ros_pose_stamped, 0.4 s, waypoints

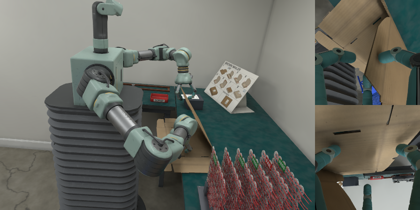R 392 -72 41, -4 64 -77, -83 40 38, 109, tips 0 -61 147, 55 32 147, -55 32 147. L 438 169 175, 11 -22 -97, 99 -7 13, 43, tips 0 29 132, 26 -15 132, -25 -15 132. Base. Camera 267 -1028 661, 2 91 -41, 100 1 7
right_pose: {position: {x: 0.3920, y: -0.0721, z: 0.0406}, orientation: {x: -0.451, y: 0.824, z: 0.310, w: 0.145}}
right_gripper: {position: 0.1091}
right_thumb: {thumb_x: 0.0000, thumb_y: -0.0609, thumb_z: 0.1466}
right_index: {index_x: 0.0551, index_y: 0.0317, index_z: 0.1468}
right_middle: {middle_x: -0.0547, middle_y: 0.0315, middle_z: 0.1467}
left_pose: {position: {x: 0.4376, y: 0.1692, z: 0.1747}, orientation: {x: 0.732, y: 0.670, z: -0.031, w: 0.118}}
left_gripper: {position: 0.0429}
left_thumb: {thumb_x: 0.0000, thumb_y: 0.0290, thumb_z: 0.1323}
left_index: {index_x: 0.0257, index_y: -0.0155, index_z: 0.1325}
left_middle: {middle_x: -0.0255, middle_y: -0.0148, middle_z: 0.1324}
base: {forward: 0.0000, left: 0.0000, turn_left: 0.000}

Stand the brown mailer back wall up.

right_pose: {position: {x: 0.3921, y: -0.0733, z: 0.0340}, orientation: {x: -0.448, y: 0.826, z: 0.316, w: 0.132}}
right_gripper: {position: 0.1186}
right_thumb: {thumb_x: 0.0000, thumb_y: -0.0755, thumb_z: 0.1445}
right_index: {index_x: 0.0550, index_y: 0.0320, index_z: 0.1469}
right_middle: {middle_x: -0.0550, middle_y: 0.0318, middle_z: 0.1467}
left_pose: {position: {x: 0.4692, y: 0.1637, z: 0.1942}, orientation: {x: 0.734, y: 0.669, z: -0.035, w: 0.117}}
left_gripper: {position: 0.0433}
left_thumb: {thumb_x: 0.0000, thumb_y: 0.0295, thumb_z: 0.1326}
left_index: {index_x: 0.0259, index_y: -0.0149, index_z: 0.1324}
left_middle: {middle_x: -0.0257, middle_y: -0.0148, middle_z: 0.1324}
base: {forward: 0.0001, left: 0.0000, turn_left: 0.000}
